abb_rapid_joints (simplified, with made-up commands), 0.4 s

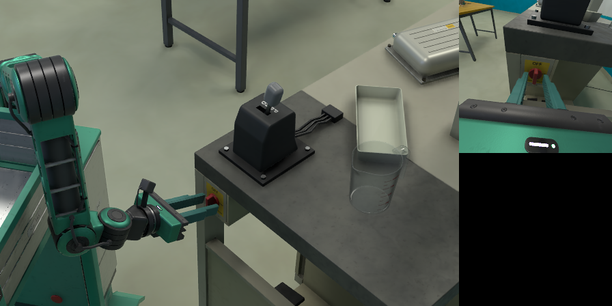R joints 144 51 -1 129 -68 17 -97, 160 -519 768, 74 -55 -38, -59 -80 0, 36. Camera -1023 -811 2055, 72 15 -68, 21 -98 1
MoveAbsJ [144.4,51.5,-0.7,128.7,-67.9,17.1,-97.0], v10, fine, tool0;
g_MoveTo 36.3;

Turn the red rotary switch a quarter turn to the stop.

MoveAbsJ [143.8,52.6,-1.7,128.6,-69.6,16.8,-97.7], v20, fine, tool0;
g_MoveTo 33.3;
